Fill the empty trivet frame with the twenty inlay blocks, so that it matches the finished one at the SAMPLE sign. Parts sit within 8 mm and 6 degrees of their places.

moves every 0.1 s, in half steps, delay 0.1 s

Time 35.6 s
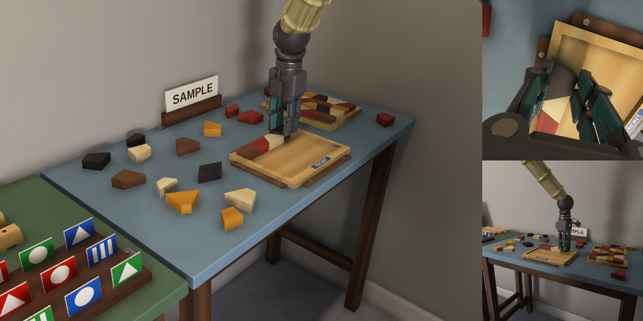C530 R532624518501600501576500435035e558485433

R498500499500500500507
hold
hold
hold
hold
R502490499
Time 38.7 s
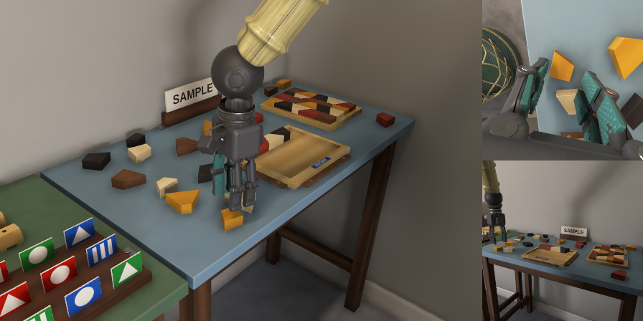C530 R502620428501600501444500583048e577468425

hold
hold
hold
R500510500
R500520500
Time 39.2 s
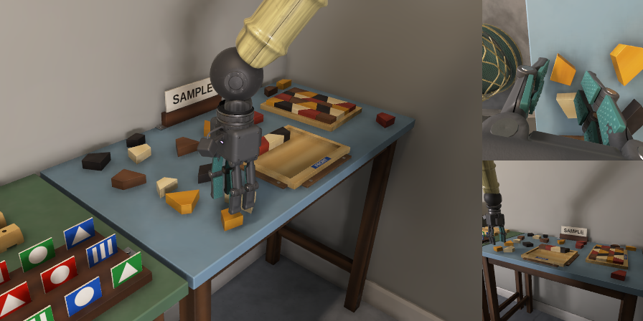C530 R501620428501600500442500581048e576468426

R501526502500502500500
R501526502
R500522500
R500516500
R500508500
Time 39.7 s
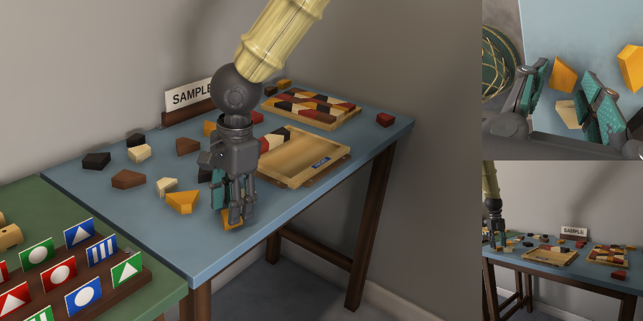C530 R501627428501600500442500582048e572472426

hold
R500500500
R500500500500500500480
hold
hold
hold
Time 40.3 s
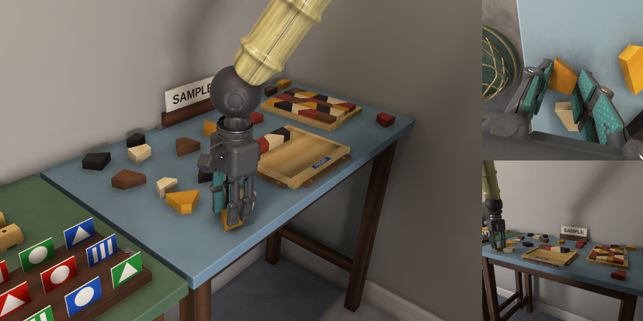C530 R501628428501600500442500582034e571472426

hold
R500500500500500500493
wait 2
R499488498
R501474502
R506456513
R513448530500498500500
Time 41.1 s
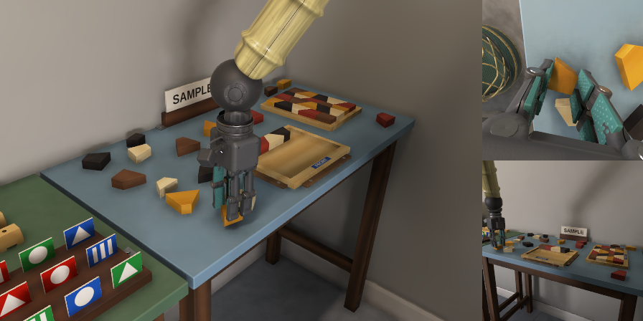C530 R501624428501600500442500582035e573471426

R523454560500494500500
R534468590500492500500
R541484609499492498500
R544494619501492498500e534492569
R544500621502492499500
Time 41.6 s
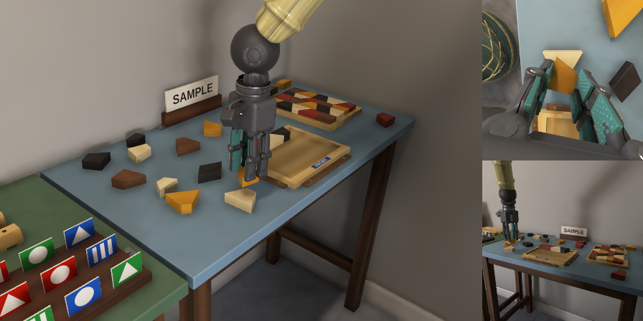C530 R510615450501600500438501578035e585465440

R544500619502490499500
R544500621502490499500
R545500622502492499500
R544500621502492499500
R544502621502490499500
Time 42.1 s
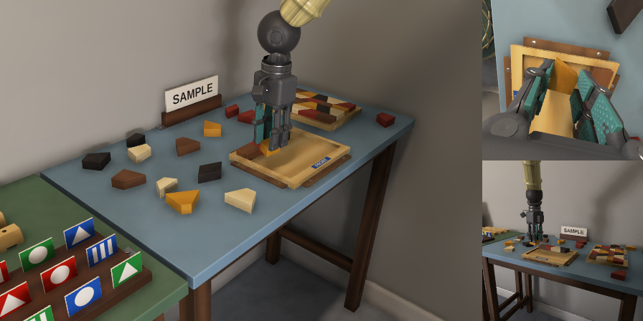C530 R523615482501600500431501572035e597465462

R544504621502490499500
R544506619502492499500
R542510611502492499500
R539512601502492499500
R529510581502494499500
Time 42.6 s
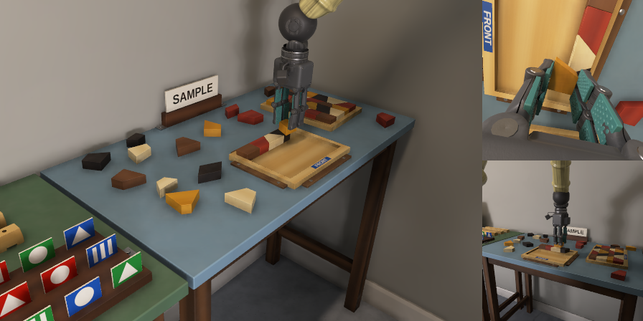C530 R535617513501600499425501566035e610470483

R521508559502496499500
R511504532
R506502513502498499500
R501500504
hold
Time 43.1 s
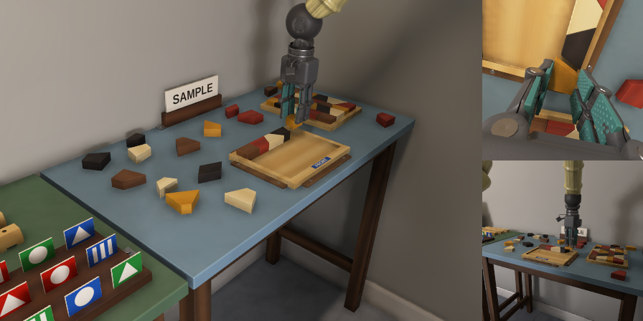C530 R540619524501600500423501564035e615474491

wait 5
R499498498
hold
hold
hold
R500502500
R499506498
R499508498
R499510498
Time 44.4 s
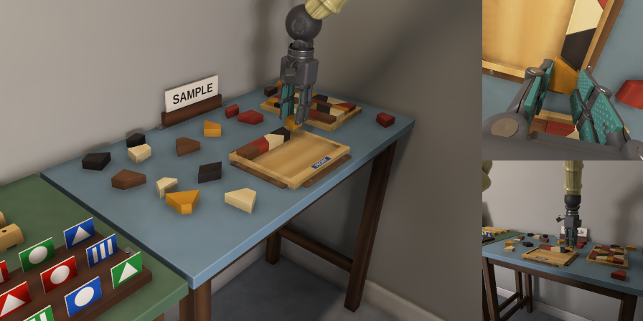C530 R539619524501600500423501564035e614474491

R500510500
R500510500
R500508500
R499508498
R499508498
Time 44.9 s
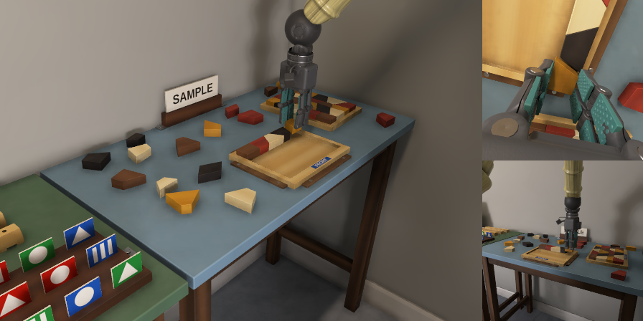C530 R539622525501600500423501564035e613475492

R499510498
R498508501
R497504505
R495500505
R497500503
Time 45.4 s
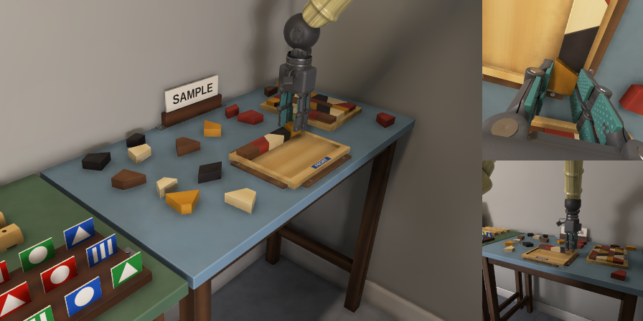C530 R539624525501600500423501564035e611476493

R496500501500500500510
R498498501501500502507
hold
hold
hold
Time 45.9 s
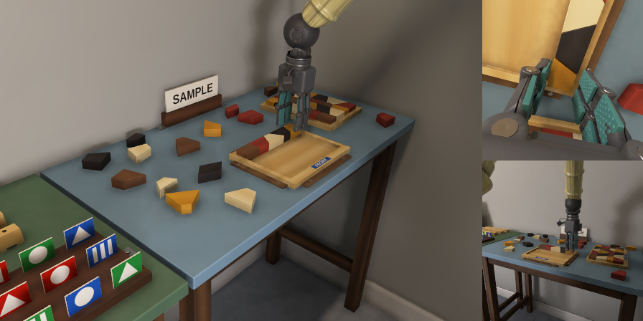C530 R538624526500600500423500564042e611477494

hold
R500490500
R499478498502502499520
R488462493502506499500
R471454485499514498500
R441460475499532498500
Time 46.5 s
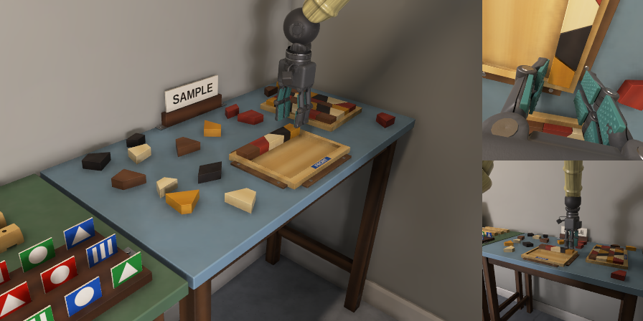C530 R537620525500600501425500566057e612474491

R414474466500548500500
R394486457500556500500
R387494453500562500500
R385498453500564500500
R385500453501562502500e397528423
